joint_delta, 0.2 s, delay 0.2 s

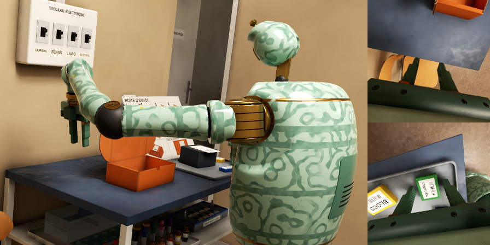R joints 101 83 -109 94 -117 89 -102, 413 -527 901, -1 -1 -100, -100 7 1, 60. L joints 87 37 -58 71 130 -133 -11, 588 272 1042, 0 -16 -99, -100 1 -1, 40. Torso joints 313. Base. Camera -373 1201 1317, 53 -84 -14, -83 -55 12

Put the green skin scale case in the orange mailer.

R500499500499501500495475 B500500500
